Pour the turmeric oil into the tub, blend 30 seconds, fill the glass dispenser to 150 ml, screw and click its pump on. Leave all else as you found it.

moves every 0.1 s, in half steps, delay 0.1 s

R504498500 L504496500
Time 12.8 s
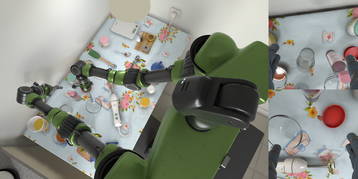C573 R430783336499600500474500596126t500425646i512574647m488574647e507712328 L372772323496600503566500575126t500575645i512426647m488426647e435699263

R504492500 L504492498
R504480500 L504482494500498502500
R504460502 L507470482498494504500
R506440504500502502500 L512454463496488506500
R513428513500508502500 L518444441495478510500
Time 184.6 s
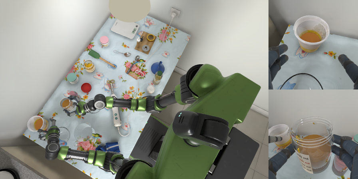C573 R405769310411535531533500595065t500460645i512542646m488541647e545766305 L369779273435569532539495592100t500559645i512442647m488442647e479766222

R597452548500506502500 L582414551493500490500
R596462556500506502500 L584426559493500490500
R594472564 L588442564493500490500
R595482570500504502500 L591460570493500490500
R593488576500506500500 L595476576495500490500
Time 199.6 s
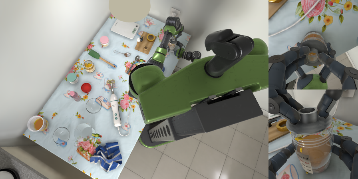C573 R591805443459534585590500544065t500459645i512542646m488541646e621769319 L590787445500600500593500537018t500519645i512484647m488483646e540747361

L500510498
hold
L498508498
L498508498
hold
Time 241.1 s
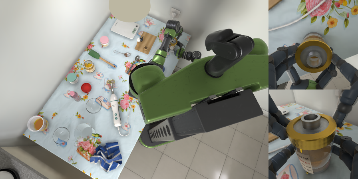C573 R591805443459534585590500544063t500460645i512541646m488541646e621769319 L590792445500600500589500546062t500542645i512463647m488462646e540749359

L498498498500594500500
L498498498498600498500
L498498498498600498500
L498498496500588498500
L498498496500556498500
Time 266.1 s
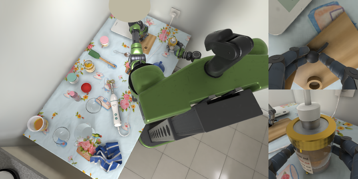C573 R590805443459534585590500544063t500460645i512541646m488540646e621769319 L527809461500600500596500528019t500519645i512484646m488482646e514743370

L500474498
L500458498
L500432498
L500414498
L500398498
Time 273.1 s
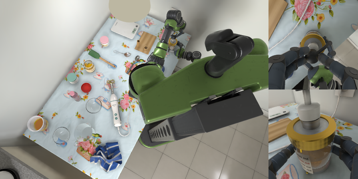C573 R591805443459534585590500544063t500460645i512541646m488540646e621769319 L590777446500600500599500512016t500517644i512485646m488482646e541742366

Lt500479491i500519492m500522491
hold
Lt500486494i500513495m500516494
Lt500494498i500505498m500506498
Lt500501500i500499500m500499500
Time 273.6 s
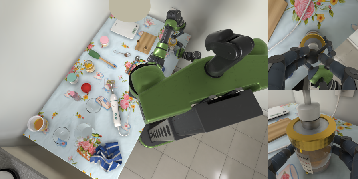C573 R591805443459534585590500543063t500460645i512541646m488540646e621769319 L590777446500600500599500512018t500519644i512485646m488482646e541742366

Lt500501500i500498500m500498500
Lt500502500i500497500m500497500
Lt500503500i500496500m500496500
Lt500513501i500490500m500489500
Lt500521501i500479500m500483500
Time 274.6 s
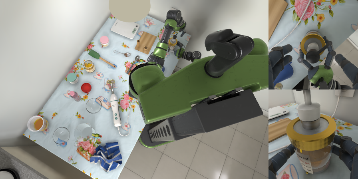C573 R591805443459534585590500543063t500460645i512541646m488540646e621769319 L590777446500600500599500512101t500560646i512441648m488442647e541742366

Li500493499
Li500495499
Lt500501500
L500506496
L500514496
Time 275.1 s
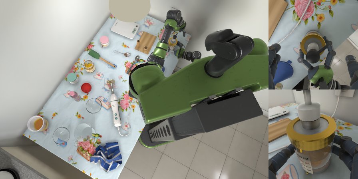C573 R591805443459534585590500543063t500460645i512541646m488540646e621769319 L590777446500600500599500512126t500575645i512427647m488426647e541742366

L498532496i500499500
L498546498
L498560498
L498568496
L498570496
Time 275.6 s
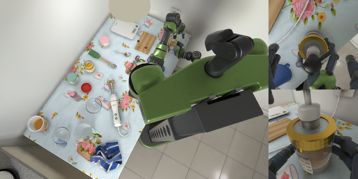C573 R591805443459534585590500543063t500460645i512541646m488540646e621769319 L590786445500600500599500512126t500575645i512426646m488426647e541744364

L498564496
L498550498
L498538498
L498528498
L498522498
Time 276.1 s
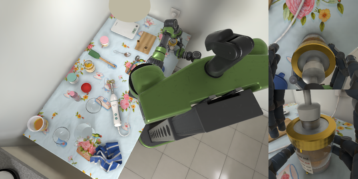C573 R591805443459534585590500543063t500460645i512541646m488540646e621769319 L590799445500600500599500512126t500576645i512426646m488426647e540745363

L498518498
L498520496t500498501
L498526496
L496532496
L496534494
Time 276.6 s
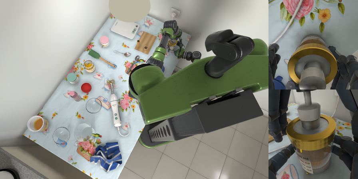C573 R591805443459534585590500543063t500460645i512541646m488541646e621769319 L590801446500600501599500512126t500576645i512426646m488426647e540745363

L496532494t500498501
L495534492
Lt500497501
hold
hold
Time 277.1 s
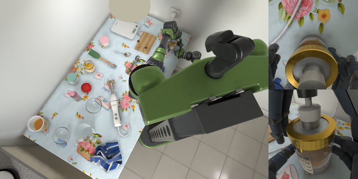C573 R591805443459534585590500543063t500460645i512541646m488541646e621769320 L590802446501600502599499512126t500575645i512426646m488426647e540745363

hold
L493528492
L493520492
L493506492
L494486494
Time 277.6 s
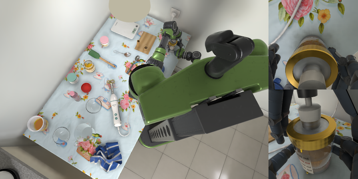C573 R591805443459534585590500543063t500460645i512541646m488541646e621769319 L590802446501600501599499512126t500575645i512426646m488426647e540745363

L496458494
L496426496
L498396496
L498382496t500499500
L500382496t500501500
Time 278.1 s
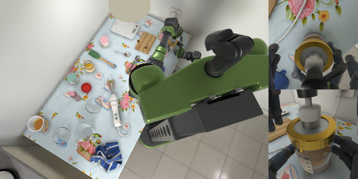C573 R591805443459534585590500543063t500460645i512541646m488541646e621769319 L590786445500600500599500512126t500573646i512426646m488426647e541745364

L500392498
L500418498
L500442498
L498470496
hold
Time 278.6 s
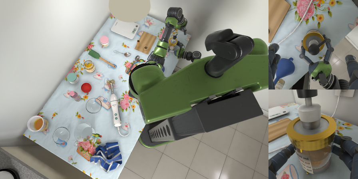C573 R591805443459534585590500543063t500460645i512541646m488541646e621769319 L590769445500600500599500512126t500575646i512426646m488426647e542741367

hold
hold
L488498499502498500500
L472494498
L444490498506494502500
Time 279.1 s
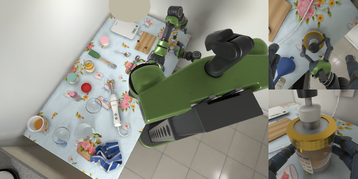C573 R591805443459534585590500543063t500460645i512541646m488541646e621769319 L589768445500600500599500512126t500575646i512426646m488426647e541741367

L420486499508492503500
L396486499510488505500
L382482500510486505500
L371482497511486507500
L371480495513484507500
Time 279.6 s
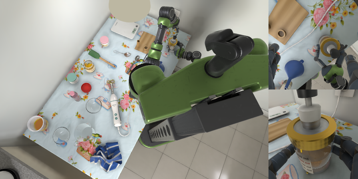C573 R591805443459534585590500544063t500460645i512541646m488541646e621769319 L568765445497600507598502520126t500575646i512426646m488426647e532748363

R500498498 L371482491514484507500
R500494498 L373484488514482507500
R498482498 L373486484515482509500
R498464498 L374486480517480509500
R500436498 L374486478517480511500
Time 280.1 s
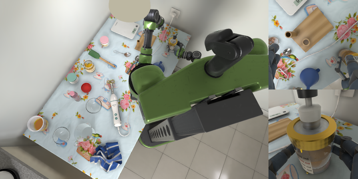C573 R591803443459535584590500543063t500460645i512541646m488541646e621769319 L540761444490598517594504533126t500575646i512426646m488426647e521755356

R500414498 L374486478517478511500
R500394498 L374486478517480509500
R500380498 L374488476517480509500
R500372498 L374488472517482509500
R500372498 L376490468515482509500
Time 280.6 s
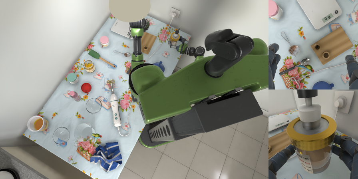C573 R591780443459535584590500543063t500460645i512541646m488541646e621769318 L508758439479594528587505549126t500575646i512426646m488426647e512759347

R500382498 L379490462514484507500
R500398498 L381490456513484507500
R500424498 L381490452513484507500
R500448498 L378490450511484507500
R500472498 L378490450511486507500
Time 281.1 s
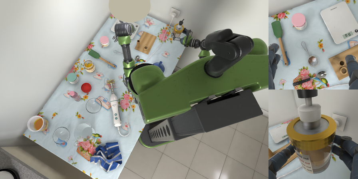C573 R591760443459535584590500543063t500460645i512541646m488541646e622770323 L484756431471589534581503559126t500575646i512426646m488426647e505763338

L381490452513486507500
L381490452513486507500
L383490452512486505500
L391490455510486505500
L403492460508488505500
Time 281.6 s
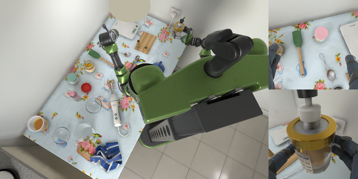C573 R590758443459535584590500544063t500460645i512541646m488541646e622770323 L456754420464585539574501567126t500575646i512426646m488426647e498764332

L428494469506490506500
L453494479
L477496489
L492496495
hold
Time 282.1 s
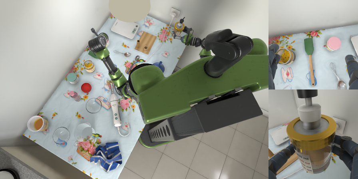C573 R590758443459535584590500543063t500460645i512541646m488541646e622770323 L443753415459582540570500571126t500575646i512426646m488426647e495764330

hold
R502496498
hold
hold
R504496500 L504498498502500500500
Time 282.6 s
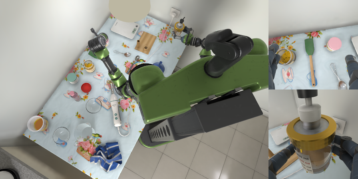C573 R591758443459535584590500543063t500460645i512541646m488541646e622770323 L443753415459582540570500571126t500575646i512426646m488426647e495764330

hold
hold
hold
hold
B498503507
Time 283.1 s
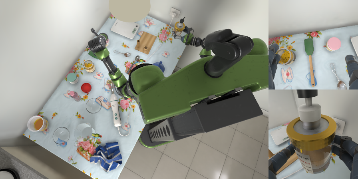C573 R591758444459535584590500543063t500460645i512541646m488541646e622770324 L444753415459582540570500571126t500575646i512426646m488426647e495764329

B493509518
B488516532
B484522543
B480527554
R496496494 B476530562
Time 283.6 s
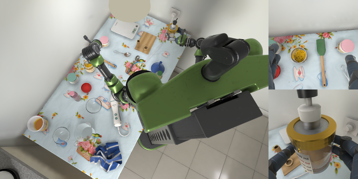C573 R570758437450534580585500553063t500460645i512541646m488541646e612770320 L427753393455582536562500579126t500575646i512426646m488426647e485764310

B473533569
B472535574
B471536576
B471536575
B472534573
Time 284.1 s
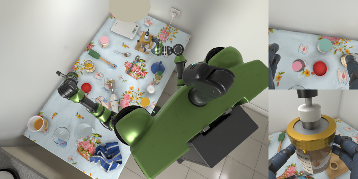C573 R521758410431535563568500574063t500460645i512541646m488541646e592770309 L394753329447582522539500592126t500575646i512426646m488426647e473764264

B474532568
B477529560
B481525551
B486519540
B490513528
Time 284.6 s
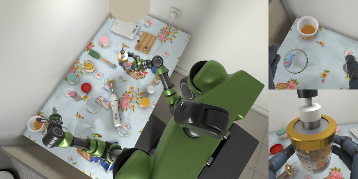C573 R486758377418534546549500587063t500460645i512541646m488541646e579770297 L382753270444582510517499599126t500575646i512426646m488426647e473764228

B495507515
hold
hold
hold
hold
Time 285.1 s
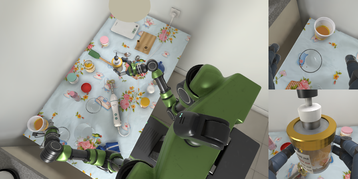C573 R481758372417535543546500589063t500460645i512541646m488541646e578770295 L381753261443582508513500599126t500575646i512426646m488426647e473764224

hold
R493496488
R483498481
R462500464500498500500
R444500448500496500500
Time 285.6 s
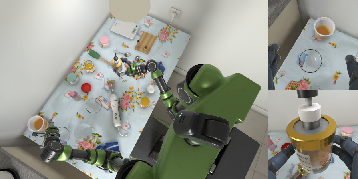C573 R479758370417535543546500589063t500460645i512541646m488541646e579770295 L381753260443582508513500599126t500575646i512426646m488426647e474764223

R427498431
R416498419500494500500
R410498414500494502500
R408500412500494502500
R408500412500494502500
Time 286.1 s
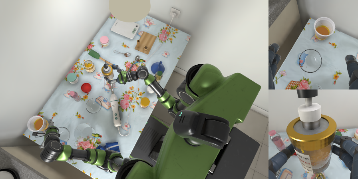C573 R461759354415535540543500590063t500460645i512541646m488541646e580770299 L381753261443582508513500599126t500575646i512426646m488426647e474764224

R408498412500494500500
R406498414500494500500
R406498414500494500500
R406500414500494502500
R408500412500494502500
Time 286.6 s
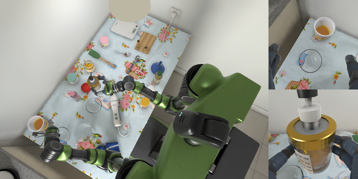C573 R438759333414535537539500592063t500460645i512541646m488541646e570770304 L381753261443582508513500599126t500575646i512426646m488426647e474764224

R406500412500494502500
R406500416500494500500
R405508422500492500500
R403516432
R400530443500494500500
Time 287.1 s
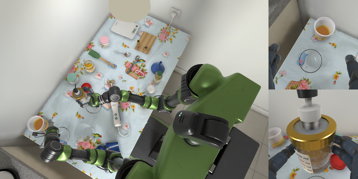C573 R416761314412534533535500594063t500460645i512541646m488541646e554768305 L381753260443582508513500599126t500575646i512426646m488426647e474764223

R397540453500494500500
R397550463500492500500t500538488i500467491m500468492
R400558471
R412568478500494500500
R429578485
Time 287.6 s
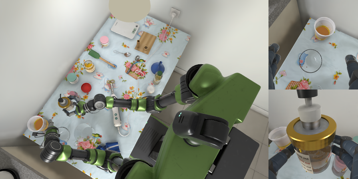C573 R395772306411534529531500595063t500460645i512541646m488541646e535762304 L381753260443582508513500599126t500575646i512426646m488426647e474764223

R451588493
R472594500
R488594503
R496588504
R500574504
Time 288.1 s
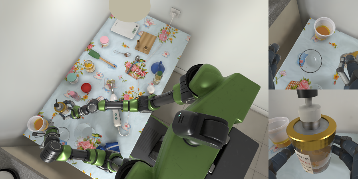C573 R386792304410534528530500595063t500460645i512541646m488541646e526758304 L381753260443582508513500599126t500575646i512426646m488426647e474764223

R502558504
R504538502
R504524500
R502512500
R502506500
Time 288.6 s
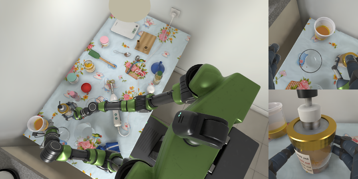C573 R385804304411535528530500595063t500460645i512541646m488541646e522756304 L381753260443582508513500599126t500575646i512426646m488426647e474764223

hold
hold
hold
hold
hold
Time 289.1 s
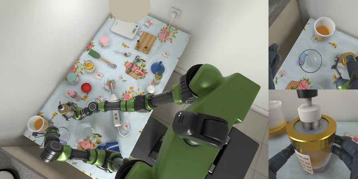C573 R385805304411535528530500595063t500460645i512541646m488541646e522755304 L381753260443582508513500599126t500575646i512426646m488426647e474764223

R504498500t500520497i500483498m500483498
Rt500499500i500500501m500499500
Rt500499500i500501500m500501500
Rt500498500i500502500m500503500
Rt500498500i500503500m500503500
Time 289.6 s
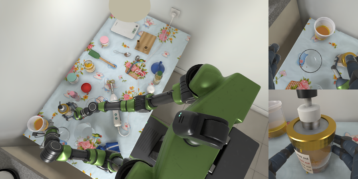C573 R385805304410535528530500595068t500457645i512543647m488542646e522755304 L381753260443582508513500599126t500575646i512426646m488426647e474764223

Rt500492500i500508500m500508500
Rt500484500i500513500m500513500
Rt500488500i500510500m500510500
hold
hold
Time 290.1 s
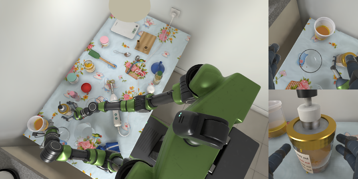C573 R385805304411535528530500595095t500443645i512556647m488555647e522755304 L381753260443582508513500599126t500575646i512426646m488426647e474764223

R506496500500498502500
R512492499500496502500
R524482496500492500500
R538468493500488498500
R552450493500484496500
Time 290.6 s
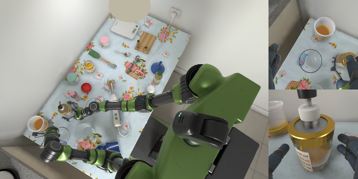C573 R389802303409535524526500597095t500443645i512556647m488555647e527758305 L381753260443582508513500599126t500575646i512426646m488426647e474764223

R562432492500482494500
R566414494497482490500
R564400496497482486500
R564394502497484480500
R567394508496488472500
